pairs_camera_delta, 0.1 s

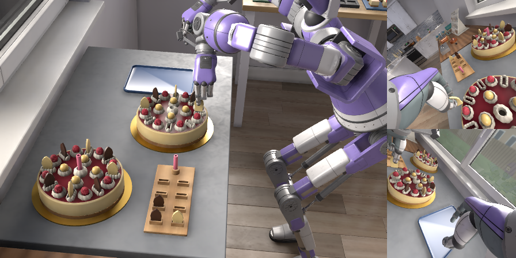R 1 -313 1753, -4 80 59, -90 23 -37, 25, tips 15 19 125, 15 75 126, 6 43 74, -10 40 66. L 17 -87 1495, -4 81 59, 0 -59 81, 0, tips 15 -38 124, 17 -54 126, 6 -44 67, -10 -41 60. Base. Camera 1756, 4 -81 -59

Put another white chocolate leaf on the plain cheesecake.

R: position x=+0 y=+0 z=+0 grip=-1 thumb thumb_x=+0 thumb_y=+0 thumb_z=+0 index index_x=+0 index_y=+0 index_z=+0 middle middle_x=+0 middle_y=+0 middle_z=-1 ring ring_x=+0 ring_y=+0 ring_z=+0 | L: position x=+5 y=-12 z=+37 rotation rx=+0.2 ry=-0.3 rz=-0.4 thumb thumb_x=+1 thumb_y=-4 thumb_z=-2 index index_x=+1 index_y=+5 index_z=-2 middle middle_x=+0 middle_y=+0 middle_z=+1 ring ring_x=+0 ring_y=+0 ring_z=+0
